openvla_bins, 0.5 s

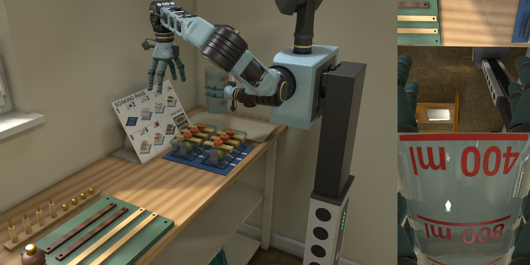R 93 -222 1897, -64 -30 71, -77 27 -58, 112, tips 19 -63 131, 19 65 130, -19 66 130, -19 -65 130. L -103 -164 1251, 2 91 41, 54 -36 77, 112, tips 19 66 131, 19 -66 131, -19 -66 131, -19 66 131. Base. Camera 824, -2 -91 -41

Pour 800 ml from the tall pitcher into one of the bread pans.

147 144 127 140 120 111 221 128 128 128 128 128 128 128 128 128 128 128 128 129 127 129 128 128 128 255 128 128 128 128 128 128 128 128 128 128 128 128 128 128 128
